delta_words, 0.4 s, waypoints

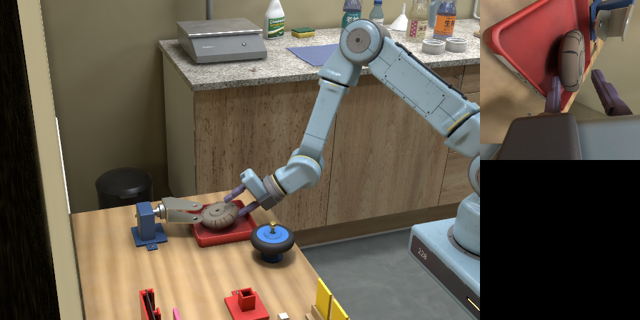R 13 761 1239, -80 59 -11, -58 -81 -8, 44. Base. Camera 795, 1 45 89, 100 -2 0

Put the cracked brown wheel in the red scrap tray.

R right 3 up 3 tipaway 0 open 1 B501500500
